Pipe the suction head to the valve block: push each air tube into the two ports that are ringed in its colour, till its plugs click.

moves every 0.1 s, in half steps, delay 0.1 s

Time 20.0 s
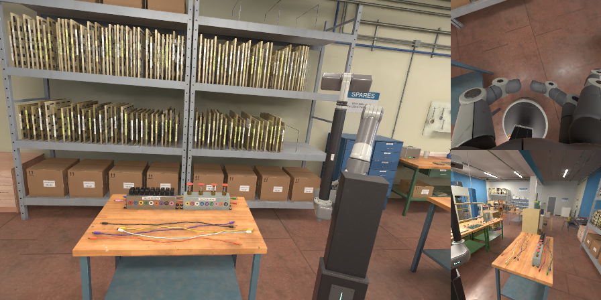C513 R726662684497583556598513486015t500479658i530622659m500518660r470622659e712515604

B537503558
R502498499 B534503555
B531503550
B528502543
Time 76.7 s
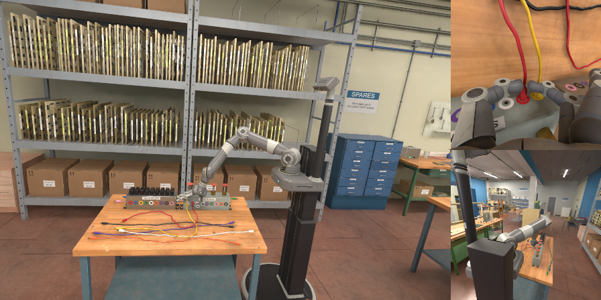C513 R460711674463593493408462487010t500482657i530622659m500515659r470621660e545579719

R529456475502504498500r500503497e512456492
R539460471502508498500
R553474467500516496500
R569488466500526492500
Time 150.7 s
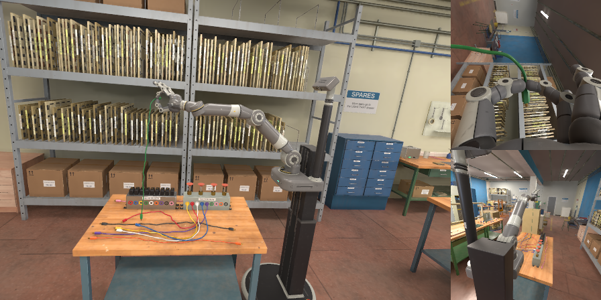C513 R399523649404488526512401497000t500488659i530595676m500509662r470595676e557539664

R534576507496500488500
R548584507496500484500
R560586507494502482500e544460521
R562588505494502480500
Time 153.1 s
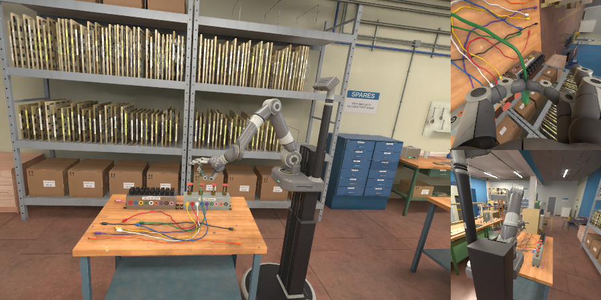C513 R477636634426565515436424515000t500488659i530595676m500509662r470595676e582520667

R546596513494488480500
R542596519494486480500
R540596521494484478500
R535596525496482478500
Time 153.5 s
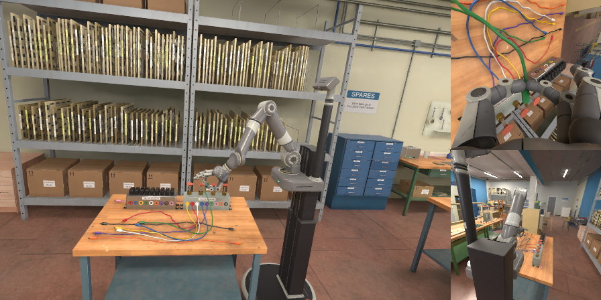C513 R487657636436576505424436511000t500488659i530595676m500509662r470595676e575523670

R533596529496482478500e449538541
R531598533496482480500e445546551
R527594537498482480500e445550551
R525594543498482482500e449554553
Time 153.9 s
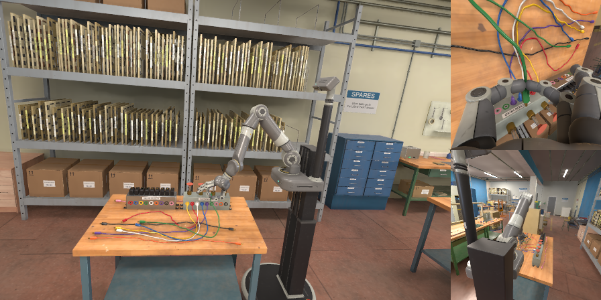C513 R494679643449586496414449500000t500488659i530595676m500509662r470595676e564532678

R519590552498486484500e453558557
R513584562500488486500e459558561
R505570566500492490500
R501556564500496494500
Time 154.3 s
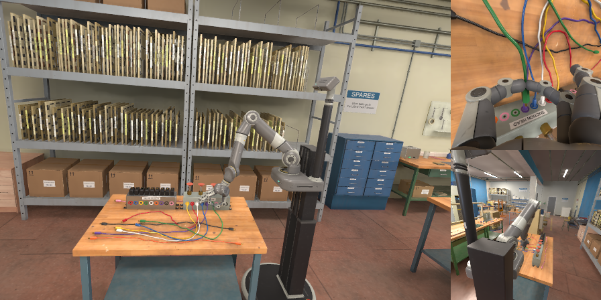C513 R498699654460591491409459491000t500488659i530595676m500509662r470595676e554544690

R497546562500498496500
R493542560500498496500
R493534552
R495526542
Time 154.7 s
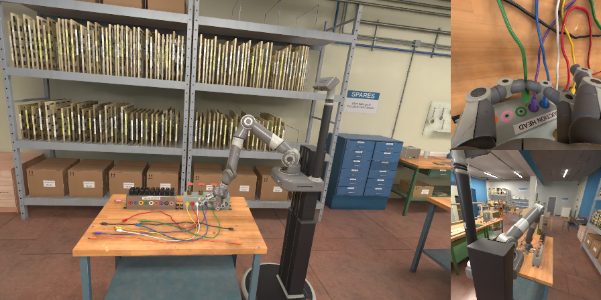C513 R497709668463592490408462489000t500488659i530595676m500509662r470595676e550553701

R499514524
hold
hold
hold
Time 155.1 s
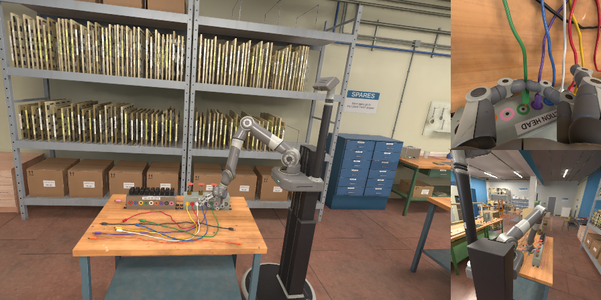C513 R497712672463592490408462489000t500488659i530595676m500509662r470595676e549557706

hold
R500502504498502498500
R500502506496506498500
R500502508496506498500
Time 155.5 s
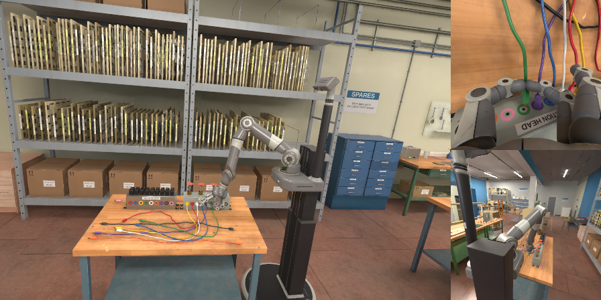C513 R497712672464593490408463491000t500488659i530595676m500509662r470595676e549557706

R500502508496504498500
R500502508
R500500508498502500500
R500500508
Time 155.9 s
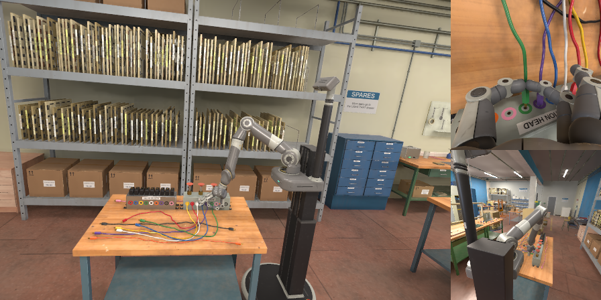C513 R497712674464593489407464494000t500488659i530595676m500509662r470595676e550557708

R500500510
R500500510
R498498508
hold
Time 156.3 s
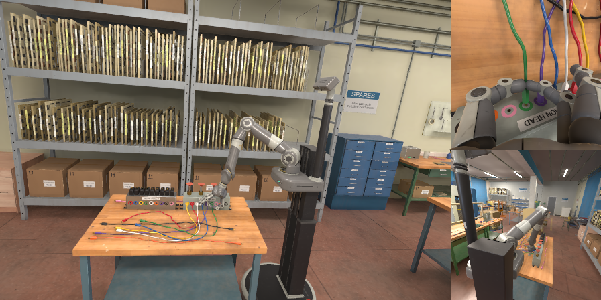C513 R497712676464593488407464495000t500488659i530595676m500509662r470595676e551558710

R500500504
hold
hold
R500494510508494502500
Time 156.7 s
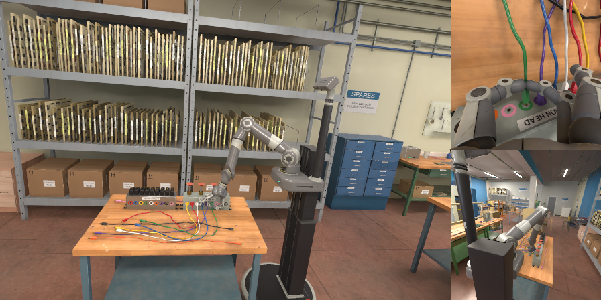C513 R497712676464593489407463495000t500488659i530595676m500509662r470595676e551558710

R502490516516490502500
R500492520512494502500t500515490m500476483
R498498522t500513491i500501500m500478485r500501500
R495500528t500513492i500502499m500480487r500502499
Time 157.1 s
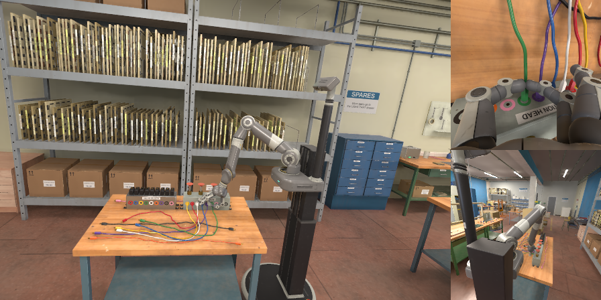C513 R497711678463593493408463488000t500487659i530595676m500509662r470595676e550555706

R493500532t500510493i500504498m500483489r500504498
R493498536t500509494i500507496m500486491r500507497
R495498538t500508495i500508496m500487492r500508496
Rt500506496i500509495m500491494r500509495
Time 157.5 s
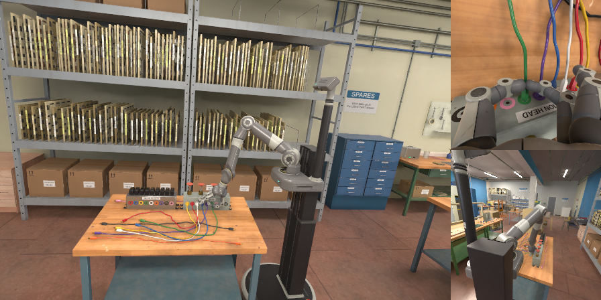C513 R497711679464593492408463487000t500487659i530600673m500509662r470601674e551555707

Rt500505497i500510495m500492495r500509494e506498514
R495498526i500509495r500509494
R498498514i500507495r500507495
R500498504i500504497r500505497
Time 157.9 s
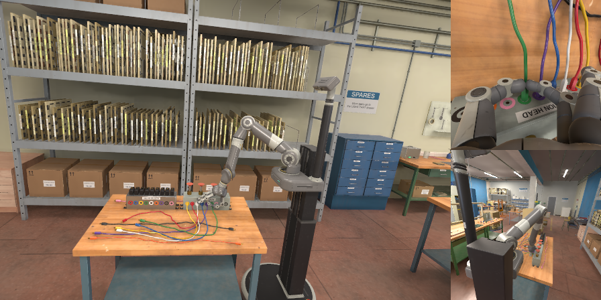C513 R497711679464593493408463488000t500487660i530612667m500509662r470611667e551556708

R500498496m500491495
R500498494t500506496i500501499
R502498492i500499501m500490494r500499501
Rt500507495i500498501m500489493r500498501
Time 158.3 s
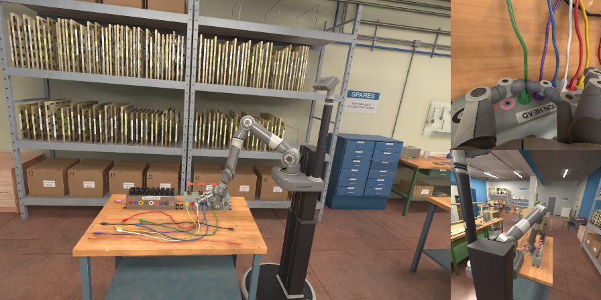C513 R497711679463593494408463488000t500487660i530615665m500509662r470615665e550555706

R502498494500498500500i500496502m500488493r500496502
Rt500508495r500496503
Ri500497502m500487492
hold
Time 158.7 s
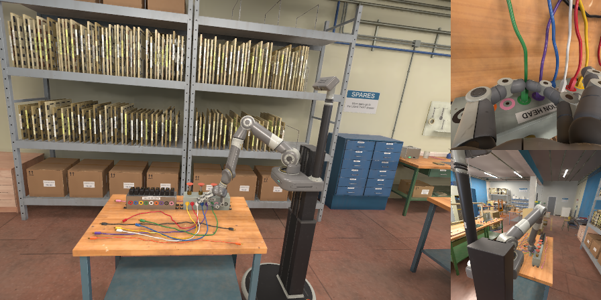C513 R497711678463593494408463487000t500487659i530611667m500509662r470611667e550555706

R500500496t500504496i500503499m500492494r500502498
R500500500t500497498i500510493m500502497r500510493
R500498500t500493498i500513490m500509498r500514489
R502496500t500492499i500510491m500510499
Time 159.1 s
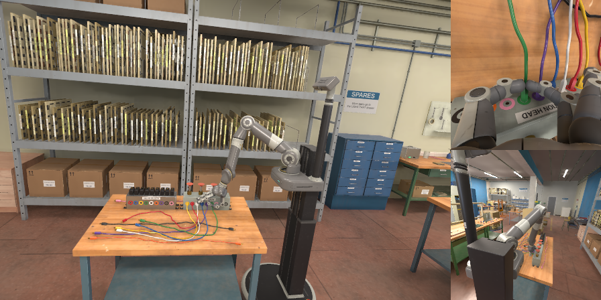C513 R497711679463593493408463487000t500486658i530616664m500510660r470617663e550555706

R510480494t500494500
R518462484500502500500m500503500r500505496
R525450477504504500500e525448465
R525448477508506502500i500501500r500503497e525446445
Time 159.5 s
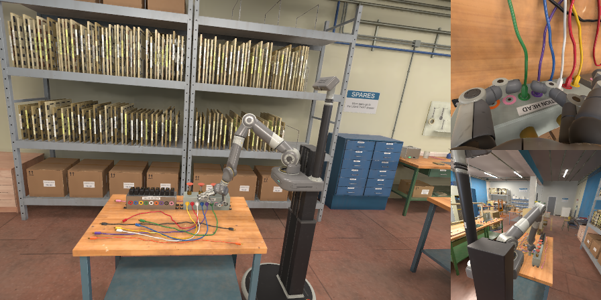C513 R499705676463593494408462488016t500480658i530624657m500519660r470623658e552551704

R522450480516510502500e520446412
R518452486524516505500e520448388
R516452486528520507500e523458384
R518454488530522507500e526466389
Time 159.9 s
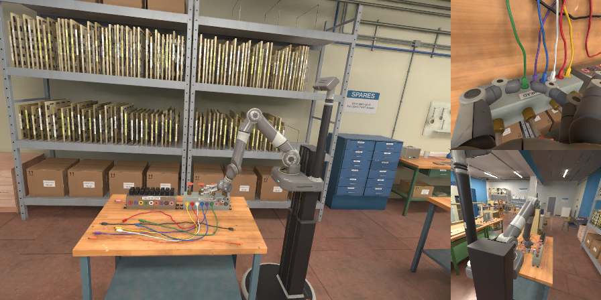C513 R504694673460591510408461492016t500479658i530625657m500519660r470625657e558539688

R520452492530522505500e528472397
R520452492530524503500e528478411
R522454498528528503500
R524458507524530501500
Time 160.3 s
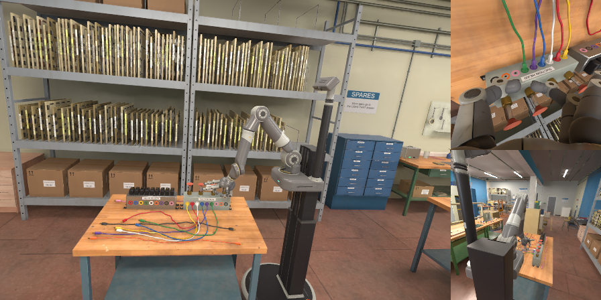C513 R508684672461585535409458499016t500479658i530625657m500519660r470625657e564532667

R524466521516534496500
R525474535506536494500
R525484547498536494500
R525492553490534494500
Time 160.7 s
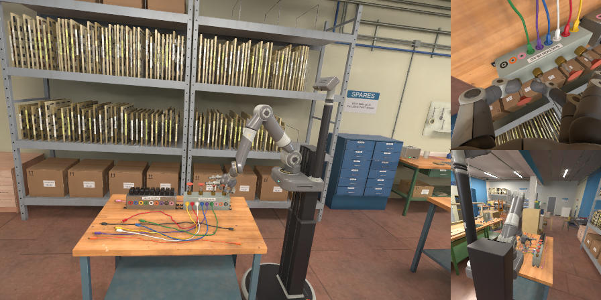C513 R514676677473582550411459519016t500479658i530625657m500519660r470625657e568530662

R523498555486534496500
R523500557484534498500e507490558
R523500557484534500500
R525500559484532500500
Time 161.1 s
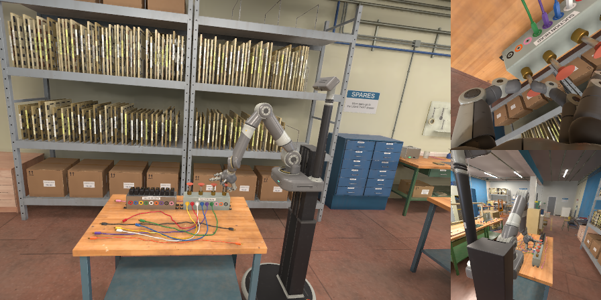C513 R520676689488588546418465546016t500479658i530625657m500519660r470625657e570527672

R523498557484532502500
R523498555484532504500
R523498555484534504500
R523500555484534506500
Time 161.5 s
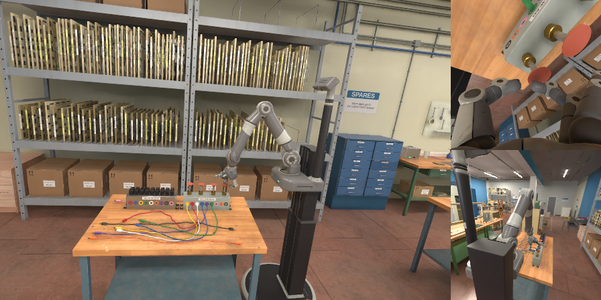C513 R525676702497593537433471568016t500479658i530625657m500519660r470625657e573525682

R523504555484532506500
R523512555484532506500
R519530556484532506500
R513546558482532504500
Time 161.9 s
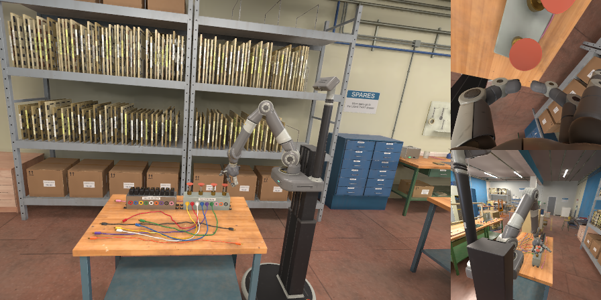C513 R530678713500597525454478586016t500479658i530625657m500519660r470625657e577524693

R505564558480528502500
R501578554480524500500
R501570542484518500500
R499550526490512500500e491544566
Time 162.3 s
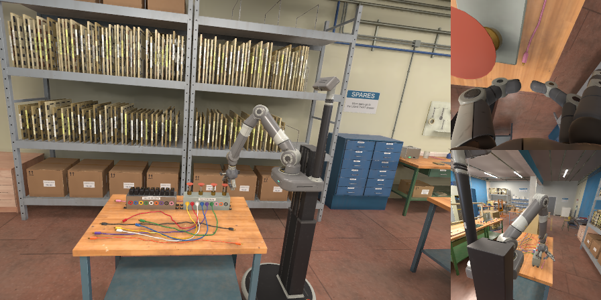C513 R532693725504599510473491596016t500479658i530625657m500519660r470625657e572533711

R500524510494506502500e499524538
R500508502e502508512
R500500500
hold
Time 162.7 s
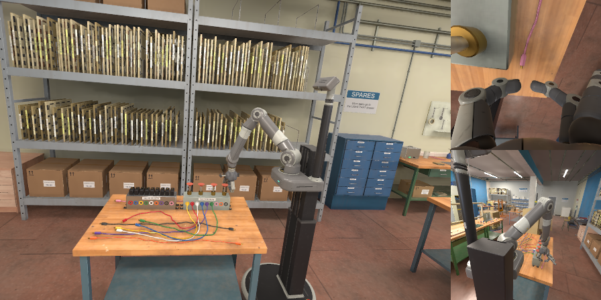C513 R531698728504600506477495597016t500479658i530625657m500519660r470625657e571540720

hold
Re506504512
Re513508528
Re519512538
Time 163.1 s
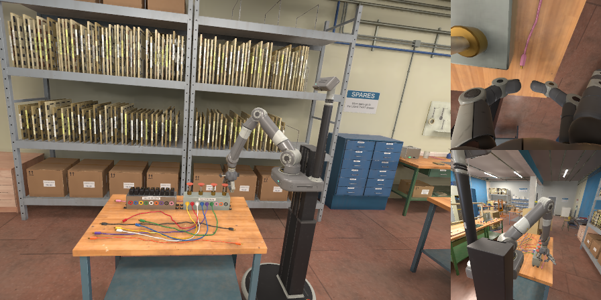C513 R531698727504600506477495597016t500479658i530625657m500519660r470625657e572540721

Re521514540
R500500500e523516543
Re525520545
Re525522547
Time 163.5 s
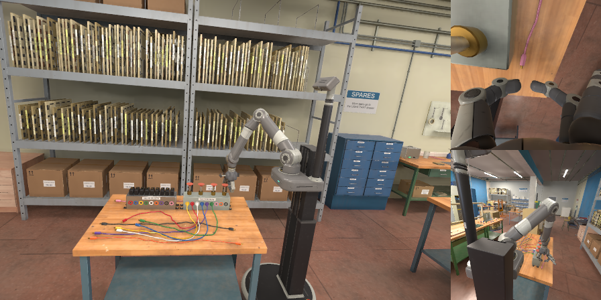C513 R531698727504600506477495597016t500479658i530625657m500519660r470625657e576543730

R500500500500500500500e527524547
R500500500e529528547
Re529532549
Re531536551
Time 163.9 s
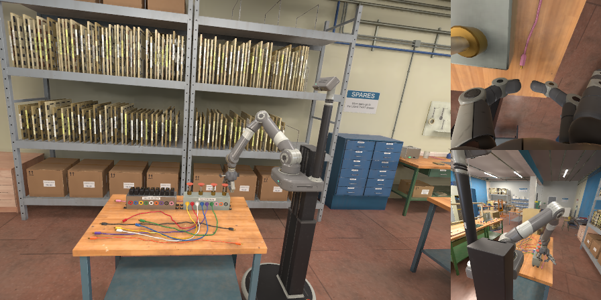C513 R531698727504600507477495597016t500479658i530625657m500519660r470625657e582548740

Re527534543
hold
hold
hold
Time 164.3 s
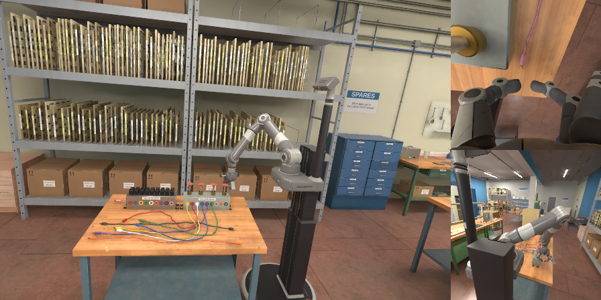C513 R531698728504600506477495597016t500479658i530625657m500519660r470625657e588554748

hold
hold
R504522500500500506500
R510546498502498514500
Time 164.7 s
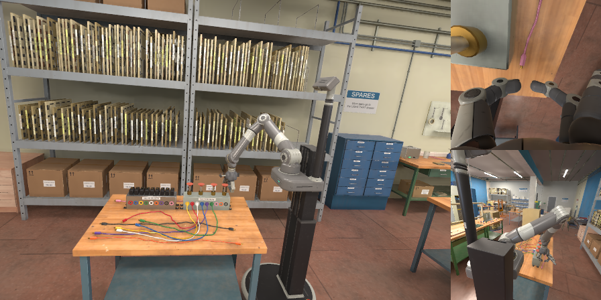C513 R531698728503600507477494597016t500479658i530625657m500519660r470625657e588554748

R512558498502498518500
R512560496500498518500
R512560496500498518500e486528510
R510558496500500514500e486538514
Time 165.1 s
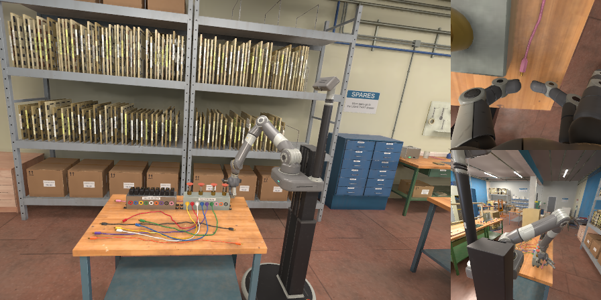C513 R533711727491599507476491597016t500479658i530625657m500519660r470625657e586558750

R506556498e490552522
R502548500500500502500
R500534500500500502500
R500518498
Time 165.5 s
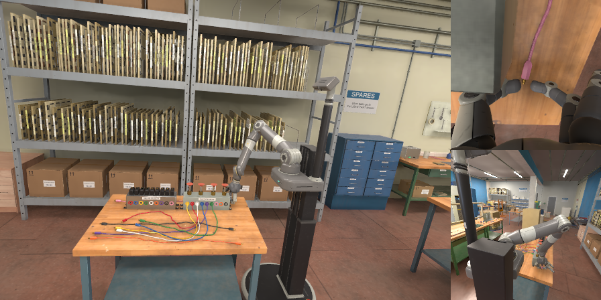C513 R534722727487599506477490597016t500479658i530625657m500519660r470625657e583568754

hold
hold
Rt500503500m500498500
Rt500505500m500496500
Rm500496500
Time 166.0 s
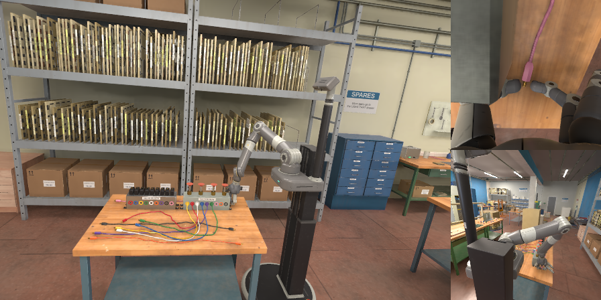C513 R534724727486599507477490597015t500479658i530625657m500518660r470625657e582570755

Rt500504500m500496500
Rt500503500m500496500
Rt500503500m500496500
Rt500504500m500495500
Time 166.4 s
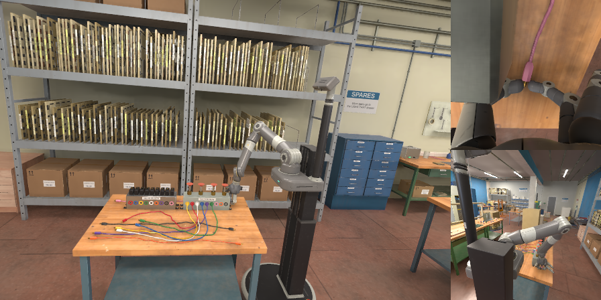C513 R534724727486599507477490597006t500484658i530625657m500513660r470625657e582570755

Rt500504500m500495500
Rt500499500m500495500
Rt500502498i500499501m500496497r500498502
R500502500i500497502r500496504
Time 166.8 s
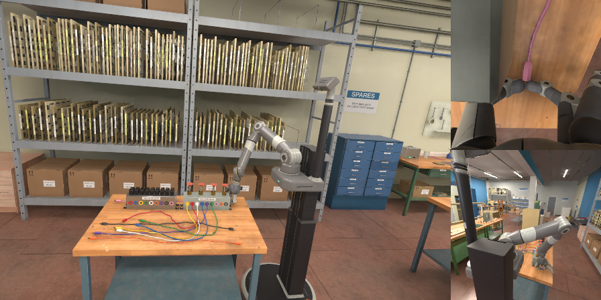C513 R534724727486599507477490597000t500486658i530625657m500510661r470625657e583570755

Rt500504498i500497503m500496497r500494505
Ri500497502r500496503
Ri500495504
R502498500i500495504r500496503
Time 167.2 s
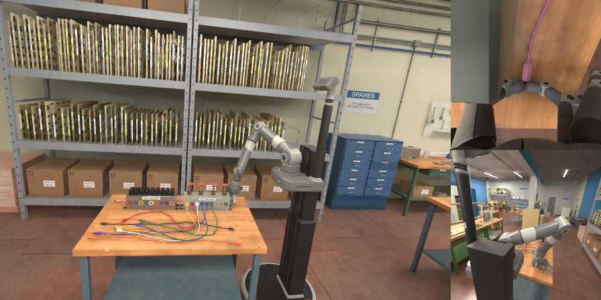C513 R534724727486599507477490597000t500487658i530622660m500509659r470619662e582570755

R514486502i500494505r500494504
R530470505i500494504r500494504
R552470505500498500500m500495498r500495503e544468509
R566482507t500504498i500496503m500494497r500496503e556482519
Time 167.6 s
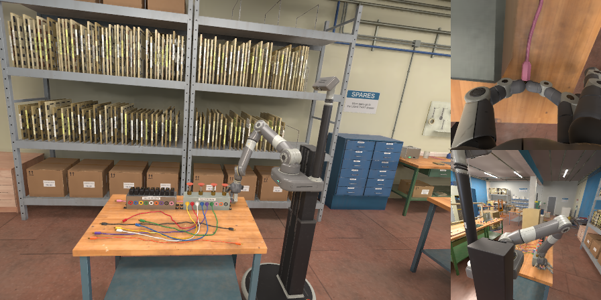C513 R537721727486599507477490597000t500487658i530614665m500509659r470614665e585567754

R568500509500498500500i500495503m500493497r500496503e555500525
R564512509i500493504r500495504e549514527
R544522505500498500500t500505498m500492496r500493504e533524525
R518528502i500495503e512532518
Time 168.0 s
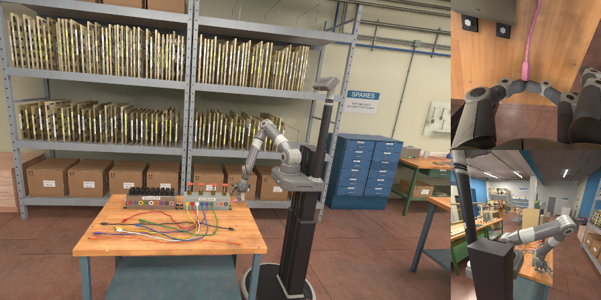C513 R552720729486599507475490596000t500487658i530608669m500509660r470609669e597566759

R504522500t500502499i500501500m500497498r500500499e500524510
R500510500t500499500i500503498m500501500r500505497e496510502
Rt500497500m500502500e498502500
Rt500496500m500503500
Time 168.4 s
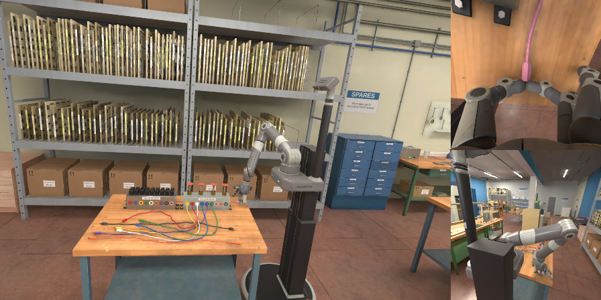C513 R554724729486599507475490596000t500487658i530606670m500510660r470606670e599571762

Rt500495500m500504500
Rt500493500i500507496m500508500r500507496
Rt500495500i500512492r500511493
Rt500497500i500513491m500504500r500511492
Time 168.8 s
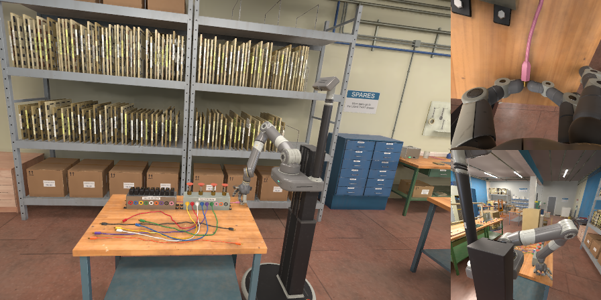C513 R554724729486599507475490596008t500482658i530609668m500514660r470611667e598571762

Ri500509493r500508494
Ri500505495r500505495
Ri500502498r500503497
R500496500i500505496r500504497
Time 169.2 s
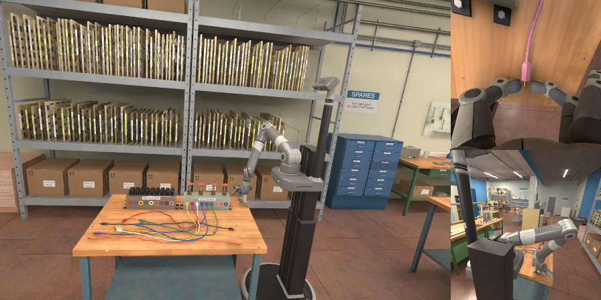C513 R554724729486599507475490596015t500479657i530621660m500518660r470622660e598571762

R500476500i500503497r500503497
R500452500500500498500i500503497r500503497e501442474
R494448498498502494500e479428456
R486456498498506488500e451430441
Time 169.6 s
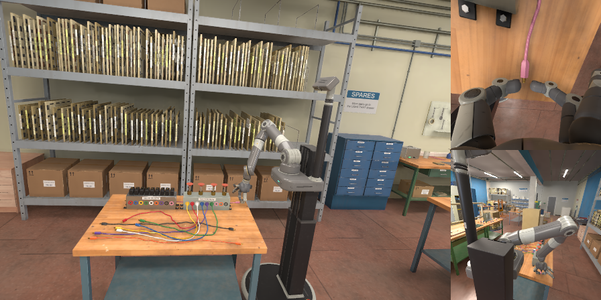C513 R554719730486599507475490596015t500479658i530623658m500518660r470623658e599564759

R478460498500508484500e436432427
R476460499500506484500e440440425
R476462499500506484500
R478464498498506484500
